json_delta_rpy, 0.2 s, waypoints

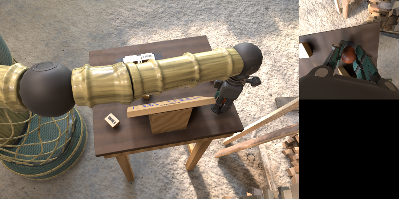R 1013 4 44, 0 -1 -100, -10 -99 1, 34. Base. Camera 842 -423 753, -10 48 -87, 98 18 -1

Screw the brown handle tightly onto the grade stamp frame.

{"arm": {"position": {"x": -1.4, "y": 1.1, "z": 14.1}, "rotation": {"roll": 0.0, "pitch": 0.0, "yaw": 0.2}, "grip": 0.19}, "base": {"forward": 0.1, "left": 0.0, "turn_left": 0.0}}
